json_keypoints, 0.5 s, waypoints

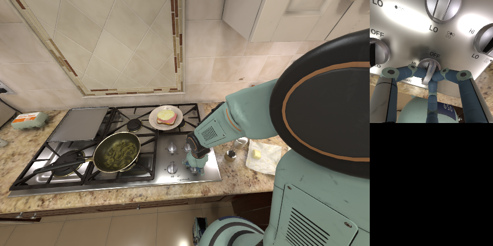R 281 182 20, -1 0 -100, 0 -100 0, 9, tips 0 -19 133, 5 7 133, -8 8 131. Base. Head 5 50. Camera 47 216 635, 64 6 -77, 9 -100 0
{"arm": {"points": [282.1, 181.5, 140.3, 281.0, 196.7, 20.4, 281.0, 167.4, 20.3], "thumb": [0.0, -18.6, 132.9], "index": [4.9, 6.6, 133.3], "middle": [-7.9, 8.0, 131.0]}, "base": [0.0, 0.0, 0.000], "head": [0.086, 0.874]}

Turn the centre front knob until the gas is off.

{"arm": {"points": [282.1, 181.5, 140.3, 281.0, 201.2, 20.4, 281.0, 162.9, 20.2], "thumb": [0.0, -24.2, 132.9], "index": [10.0, 9.6, 133.4], "middle": [-13.3, 10.1, 131.1]}, "base": [0.0, -0.1, 0.000], "head": [0.083, 0.873]}
